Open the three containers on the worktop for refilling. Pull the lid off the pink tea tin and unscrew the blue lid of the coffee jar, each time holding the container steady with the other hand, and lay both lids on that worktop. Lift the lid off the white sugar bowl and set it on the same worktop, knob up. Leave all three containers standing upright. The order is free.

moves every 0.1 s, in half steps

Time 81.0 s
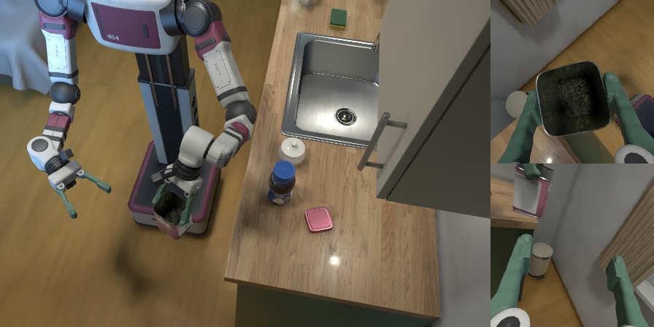C559 R404774382573514433434489425098e366772478 L462764371467583456420500560078e504747439

L606530498500474500500
L606528498500472498500
L604528498500472498500
L604528500500470500500
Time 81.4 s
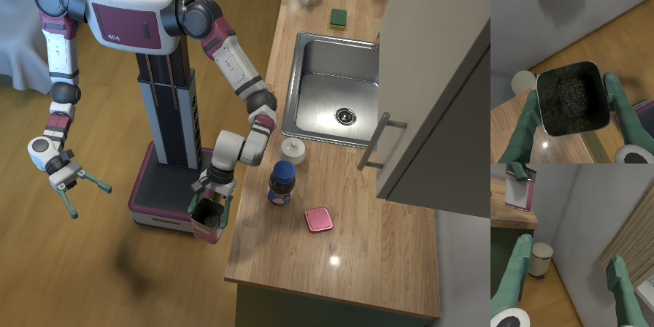C559 R405774382573514434434489425098e366772478 L485771370477583450409500542078e519746448

L606528502500466500500
R500500500 L606528502500466498500
L606528502500464498500
L606528502500464500500
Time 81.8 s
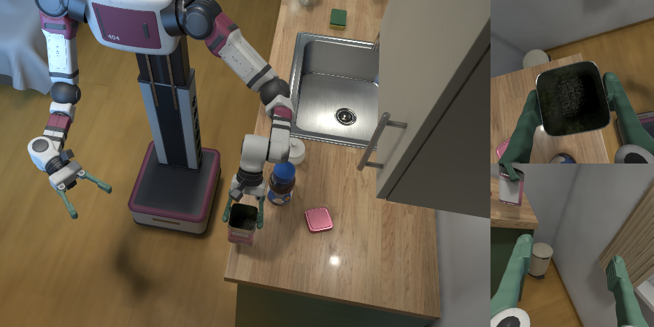C559 R405774382573514434434489425098e366772478 L509777371491583446401500516078e528742457

L604530504500464500500
L604532508500462498500
L594538509500464498500
L578544506500470500500
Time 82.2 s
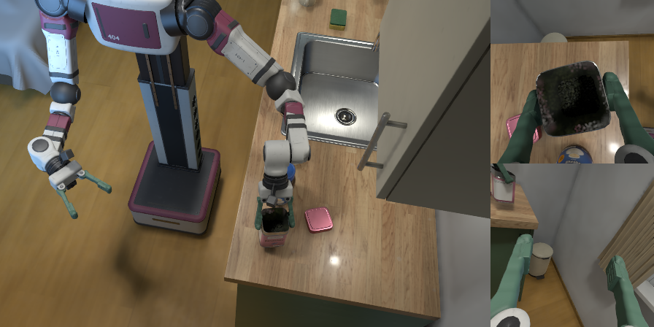C559 R405774382573514434434489425098e366772478 L531785372506584445401499489078e532740462

L552542505498480498500
L518538503
L500528502
L496516500
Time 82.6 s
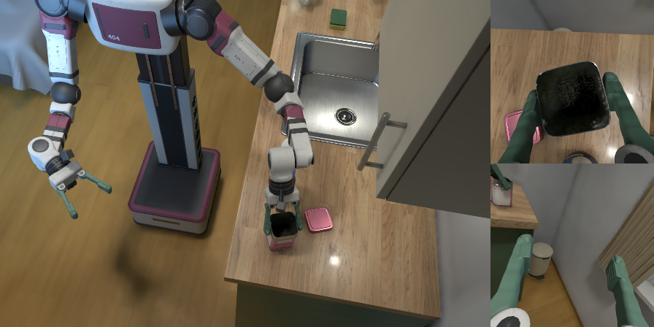C559 R405774382573515434434489425098e366772478 L536793373510583445401500483078e531743463

hold
hold
L498500502
hold
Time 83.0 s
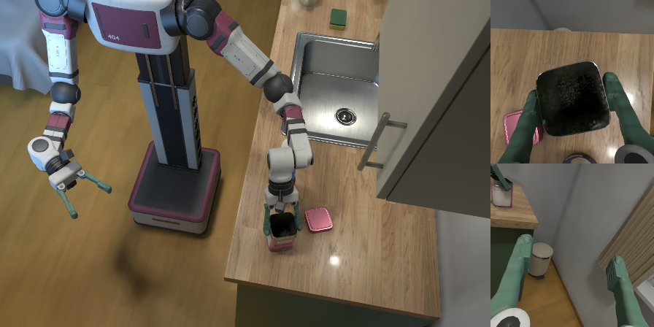C559 R405774382573514434434489425098e366772478 L535793373510583445401500483078e531744462

hold
L500500500502500502500
L500500500502500502519
hold
hold
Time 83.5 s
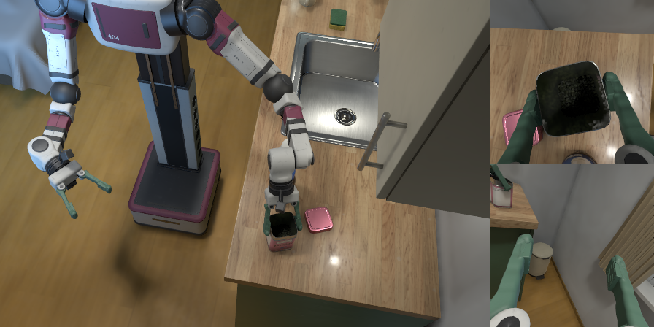C559 R405774382573514434434489425098e366772478 L536793373509583445401500483078e531744462

hold
hold
hold
hold
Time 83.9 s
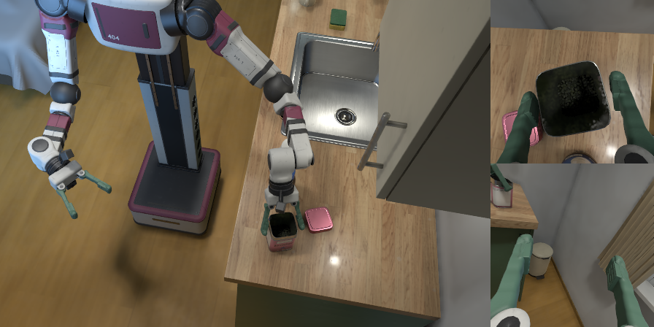C559 R405774382573514434434489425098e366772478 L536793373509583446401500483097e531744462

hold
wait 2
L498492502
L498480506
L499454514
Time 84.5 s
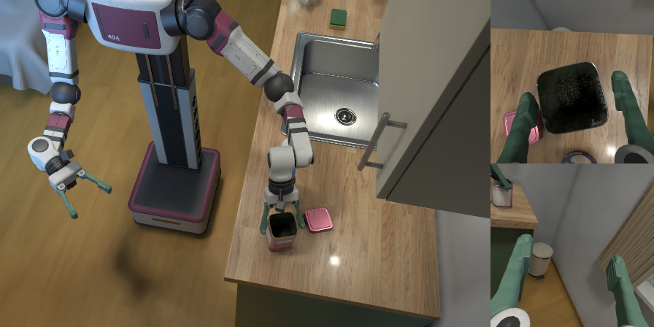C559 R405774382573514434434489425098e366772478 L535791373509583446401500483097e532743463

L499432524502504498500
L496424538512524493500
L495426550523546485500
L495438552527562481500
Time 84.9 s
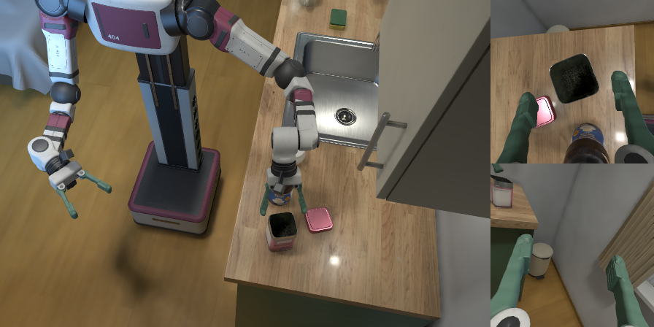C559 R405774382573514434434489425098e366772478 L535776381505587452400506501097e539732466

L497452550527570481500
L500464544523574483500
L500470540519576483500
L500474536515574483500
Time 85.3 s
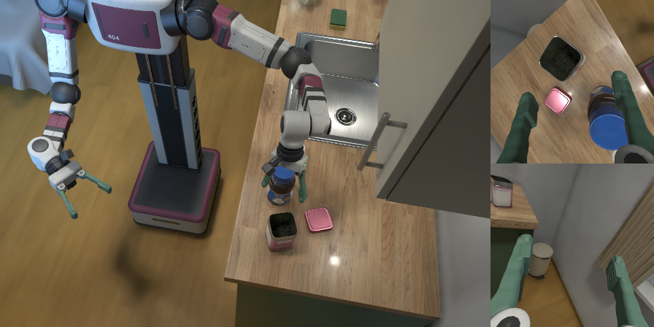C559 R405774382573514434434489425098e366772478 L534767391496594467417515554097e542723468

L502478534513574483500
L502482532509576482500
L502484528507576482500
L503486526507576482500
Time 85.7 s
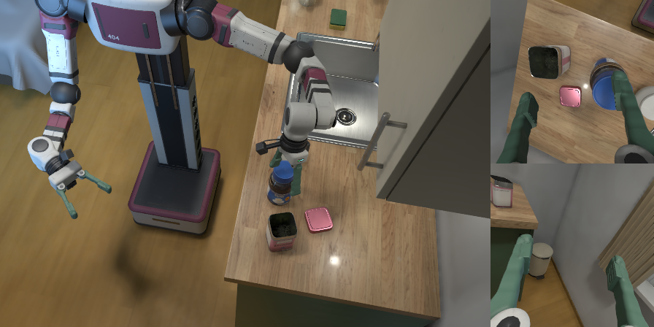C559 R405774382573514434434489425098e366772478 L535763398493597478463518591097e543719469

L503488526507576484500
L503490526507576484500
L503490526507576484500
L503490526507576486500
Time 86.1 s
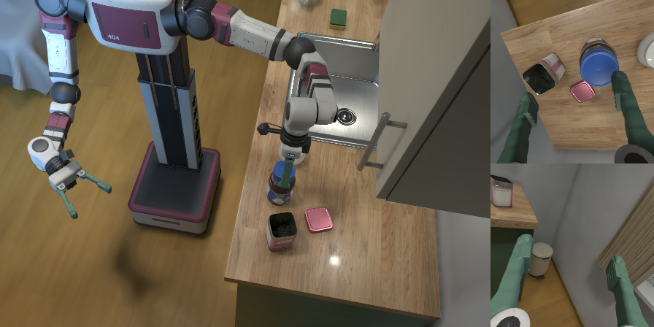C559 R405774382573514434434489425098e366772478 L535760404495599486522514597097e544716469

L503490524507576488500
L505490524509576488500
L505490524509574490500
L503492522506570492500
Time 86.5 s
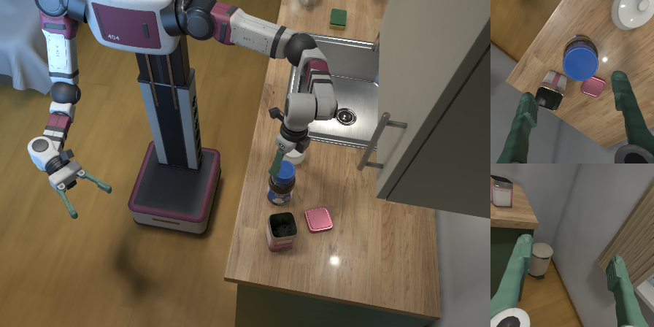C559 R405774382573514434434489425098e366772478 L536758409497600495572506569097e544713470

L503492520506564494500
L501494516506550496500
L501496510504532496500
L502498504502514498500
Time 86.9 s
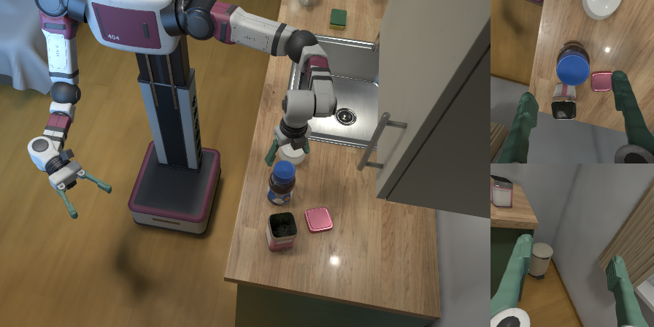C559 R405774382573514434434489425098e366772478 L536757412500600499593500537097e544711471

L500500500502504500500
hold
hold
L500510502500500500486
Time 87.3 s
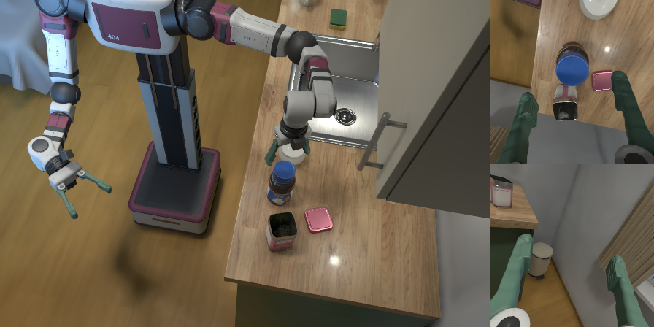C559 R405774382573514434434489425098e366772478 L537757412500600500593500535097e544712470

L498522502
L498542500
L500560498
L500568498
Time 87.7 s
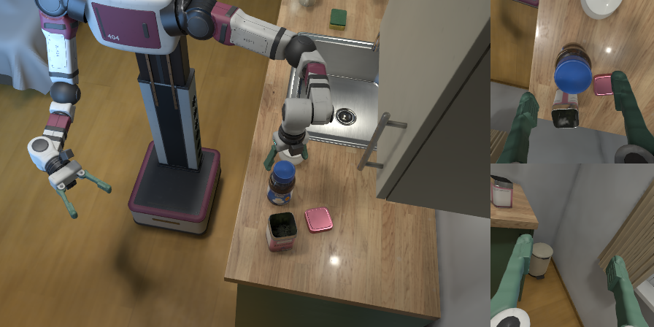C559 R405774382573514434434489425098e366772478 L536766413500600500594500535094e544717471

L498568496
L498554498
L498534500498500500460
L498520502498498500460
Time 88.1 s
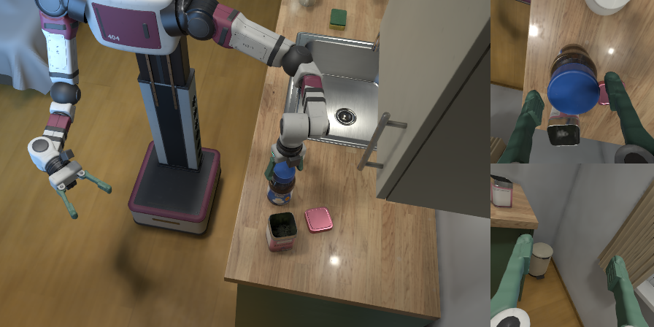C559 R405774382573515434434489425098e366772478 L536778412500600500594500535079e543725471

L500510500500500500460
L500504500500500500460
L500502500500500500460
L500502500500500500490
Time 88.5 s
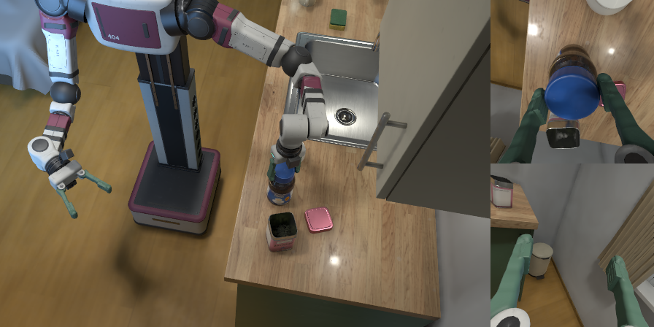C559 R405773382573514434434489425098e366772478 L536779412500600500593500536064e542726471

L500502500500500500490
L500502500500500500490
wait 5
L498496500
L498486498
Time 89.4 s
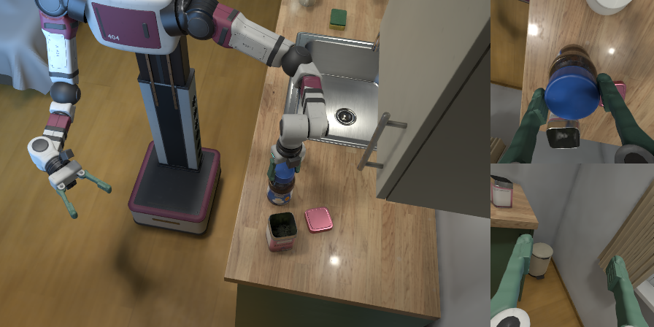C559 R405774382573514434434489425098e366772478 L536779412500600500593501536064e543726471

L494466496
L483450489500504500500
L454454467500510500500
L429470446500512500500
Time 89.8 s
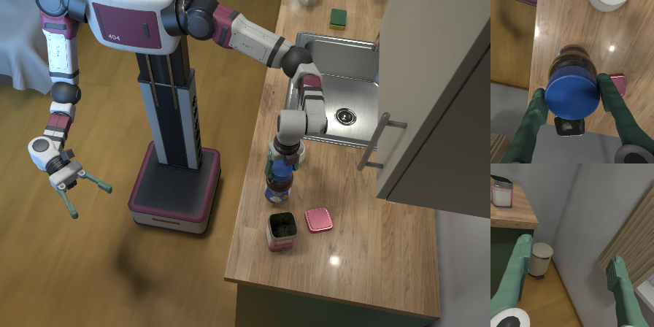C559 R405773382573514434434489425098e366772478 L532771409500600500595500532064e541725466

L418484431498508502500
L418492425498506504500
L424496426496502504500
L428496426494498504500
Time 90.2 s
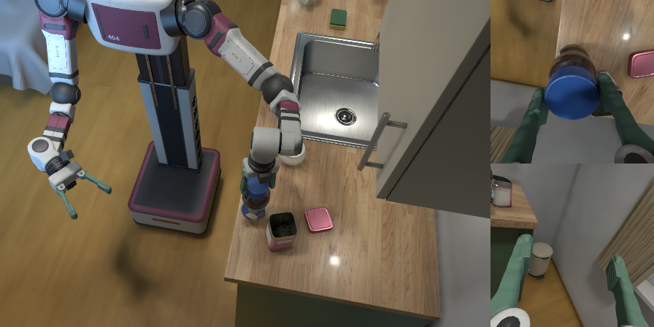C559 R405774382573515433434489425098e366772478 L514769392498600499596502528064e527733448

L428496428494496502500
L424496432
L417498437498498498500
L413496445500500496500
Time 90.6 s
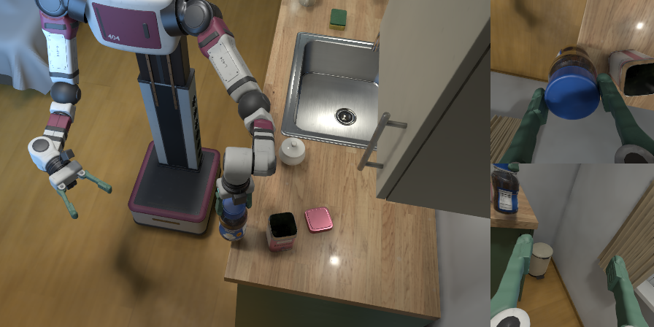C559 R405774382573515433434489425098e366772478 L498769377498600498595503530064e510733434

L406492457502504496500
L402488466502508498500
L399484478500512500500
L399480486500514500500
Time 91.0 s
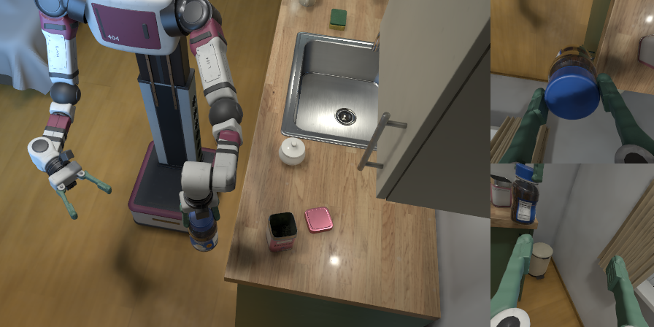C559 R405774382573515433434489425098e366772478 L476767369500600500597500524064e492728425

L400478494500516500500
L398478498500518500500
L398476504500518502500
L397474508500518502500
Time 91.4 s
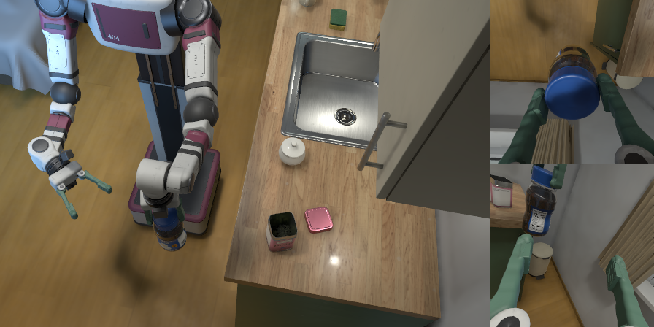C559 R405774382573515433434489425098e366772478 L454763368500600501599500511064e476723421

L399474510498520504500
L401474512496520508500
L403474513495518512500
L411476509495516514500
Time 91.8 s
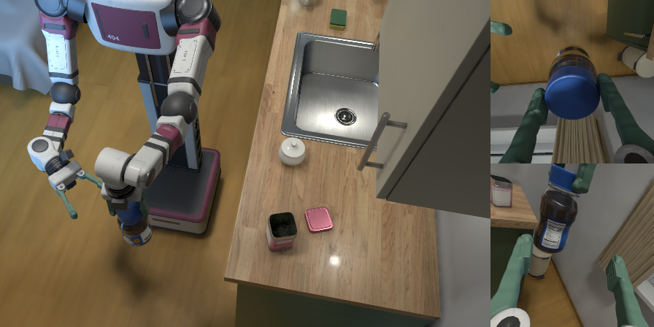C559 R405774382573514433434489425098e366772478 L431758370495600499600505497064e463718421

L436482506495512514500
L460488504495508512500
L482492501
hold
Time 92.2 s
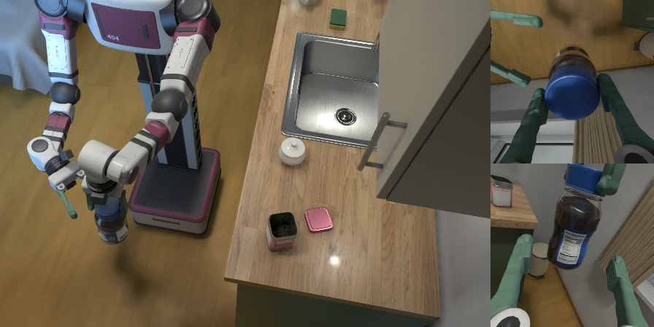C559 R405774382573514434434489425098e366772478 L421755371488599496599512490064e459716422

hold
hold
hold
hold
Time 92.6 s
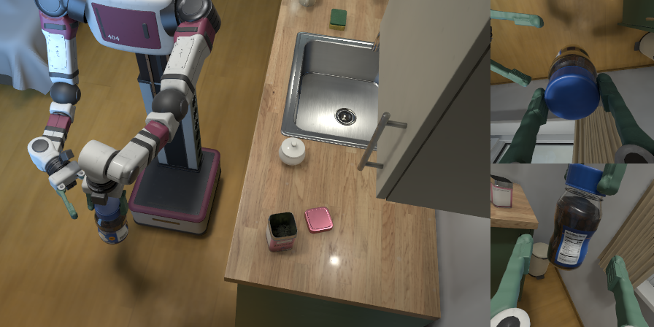C559 R405774382573514434434489425098e366772478 L421755371488599496599512490064e459716422

L500496504
hold
hold
hold
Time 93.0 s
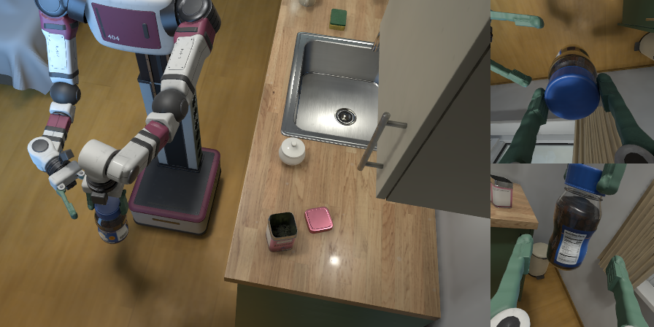C559 R405774382573514434434489425098e366772478 L421755371488599496599512490064e459717422

R506500494
R517502487
R531506476
R542508464
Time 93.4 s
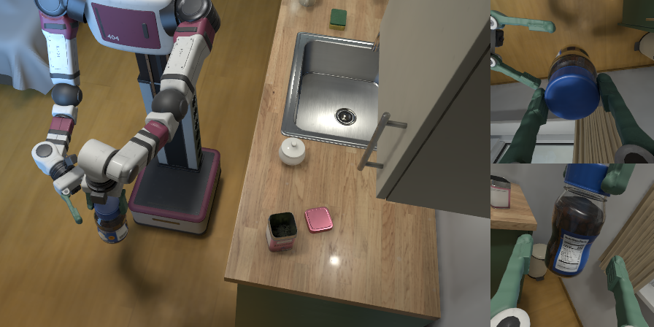C559 R410775378573514434434489425098e369771475 L421755371488599496599512490064e459717422

R551508457
R551510455
R542508464
R529504476500500500460
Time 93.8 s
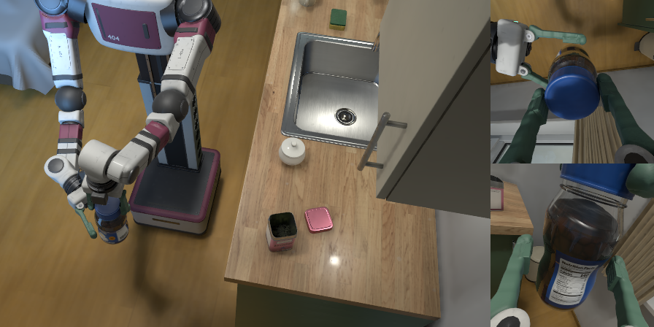C559 R420777369574514434435489425098e375764465 L421755371488599496599512490064e459717422

R515502487500500500460
R506500494500502502460
R502500498
R502500502500500500460
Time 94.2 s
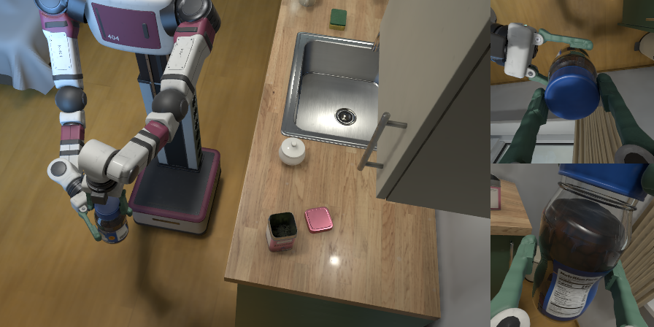C559 R421777367573515433434489425085e377762463 L421755371488599496599512490064e459717422

R500498502500500500460
R500498502500500500460
R500498502500500500490
R500500502500500500490
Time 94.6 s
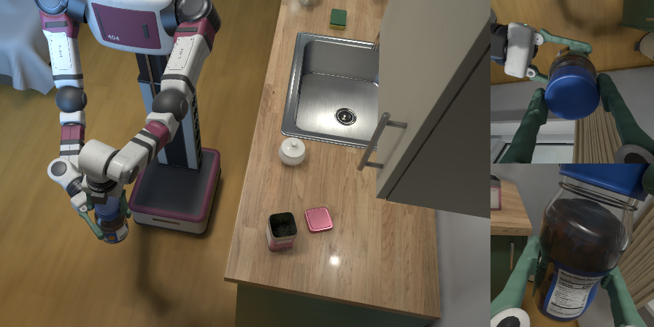C559 R421777367573515433434489425075e377762463 L421755371488599496599512490064e459717422

R500498502500500500490
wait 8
R500498502
hold
hold
L500498502502482500500
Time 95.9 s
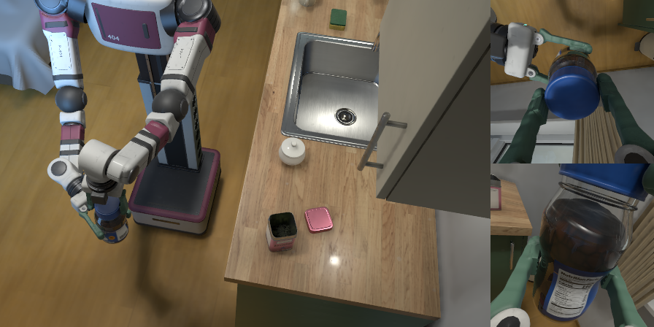C559 R421777367573515433434489425075e377762463 L421755371487599496599512490064e459717422

L500498502504460502500
L500498500506440502500
L500498500510426503500
L500498500512410505500
